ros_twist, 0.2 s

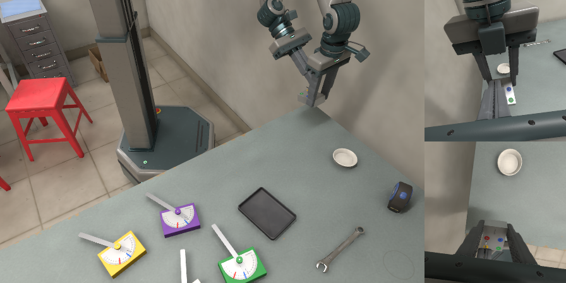R 625 -454 126, 0 0 -100, -81 -58 0, 50. L 614 -413 162, 53 -66 -53, -80 -60 -4, 1. Camera 334 -1219 769, -4 67 -74, 100 4 -2

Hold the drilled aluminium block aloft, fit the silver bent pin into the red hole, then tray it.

right_twist: {linear: {x: 0.000, y: 0.000, z: 0.000}, angular: {x: 0.00, y: 0.00, z: 0.00}}
right_gripper: {position: 0.040}
left_twist: {linear: {x: 0.002, y: -0.006, z: -0.022}, angular: {x: 0.00, y: 0.00, z: 0.00}}
left_gripper: {position: 0.000}
